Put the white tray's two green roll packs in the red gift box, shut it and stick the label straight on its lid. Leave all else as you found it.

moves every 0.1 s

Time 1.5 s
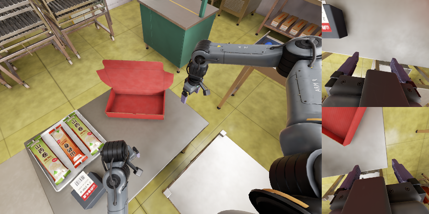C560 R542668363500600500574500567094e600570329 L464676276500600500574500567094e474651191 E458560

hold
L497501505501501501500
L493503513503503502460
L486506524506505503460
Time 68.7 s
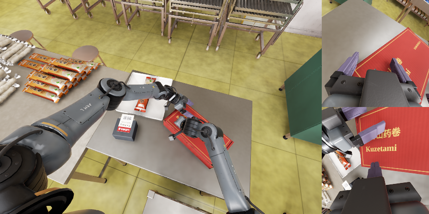C560 R527688330486588546570541442000e559623225 L551698358577561480490481402094e455608324 E543560

R500510499
R500512499
R499513499
R499514498
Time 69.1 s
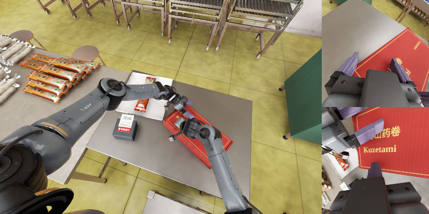C560 R527693330486588546570541442000e557623225 L551698358577561480490481402094e455608324 E543560

R500514498
R500513499
R500514499
R501513499
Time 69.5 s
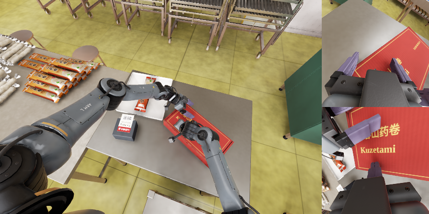C560 R527698330486588546570541442000e556624225 L551699358577561481489482402094e455608325 E543560

R501510499
R501506499
L498504497499500500500
hold
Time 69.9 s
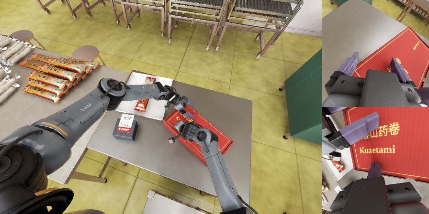C560 R527700330485588546570542442000e555624225 L551699358577561481489483402094e454608325 E543560

hold
R500495498 L494498504
R498485497500501500540 L489491510
R495475497500501500540e510497498 L485478513498499501500
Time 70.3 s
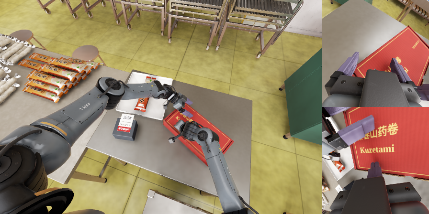C560 R527697329486588545570541442000e556625225 L549697360577561480489482402094e453606326 E543560

R493468495500500500540 L482467513
R492462488500499499540 L476460512498499501500
R493462480500499498540 L469461507497500502460
R514474476501497496540 L458476501495502505460
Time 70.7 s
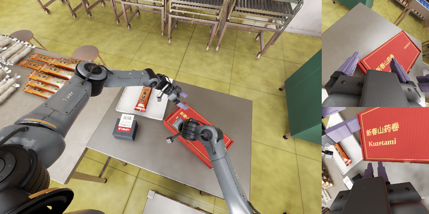C560 R524683325486588546571541442017e561625222 L540683364576562480491479403094e438594332 E543560

R537486475502495494540 L449492497493504507460e473477506
R549491474502495492540 L445500495492505508500e477481504
R549492475503495492540 L444502496492506509460
R548492476503495492534e532494470 L442502496492506510472
